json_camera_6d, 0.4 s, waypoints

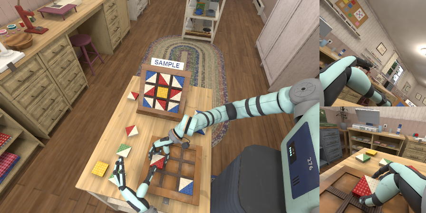R -8 229 676, -15 96 24, -98 -19 12, 33, tips 13 8 105, 13 70 105, 6 37 53. L -63 164 447, 17 -84 52, 94 30 17, 81, tips 13 10 103, 18 -89 104, 3 -89 105. Base. Camera 705, 3 -64 -77
{"right": {"position": [-0.008, 0.229, 0.676], "rotation": [-0.158, 0.217, -0.963, -0.975, -0.187, 0.118], "gripper": 0.033, "thumb": [0.013, 0.008, 0.105], "index": [0.013, 0.070, 0.105], "middle": [0.006, 0.037, 0.053]}, "left": {"position": [-0.063, 0.164, 0.447], "rotation": [0.292, -0.457, -0.840, 0.941, 0.295, 0.166], "gripper": 0.081, "thumb": [0.013, 0.010, 0.103], "index": [0.018, -0.089, 0.104], "middle": [0.003, -0.089, 0.105]}, "base": [0.000, 0.000, 0.000]}

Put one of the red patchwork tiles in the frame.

{"right": {"position": [-0.009, 0.233, 0.680], "rotation": [-0.147, 0.221, -0.964, -0.979, -0.174, 0.109], "gripper": 0.017, "thumb": [0.014, 0.022, 0.104], "index": [0.014, 0.057, 0.104], "middle": [0.006, 0.037, 0.053]}, "left": {"position": [-0.062, 0.164, 0.447], "rotation": [0.293, -0.457, -0.840, 0.940, 0.296, 0.167], "gripper": 0.081, "thumb": [0.013, 0.010, 0.103], "index": [0.018, -0.089, 0.104], "middle": [0.003, -0.089, 0.105]}, "base": [0.000, 0.000, 0.000]}
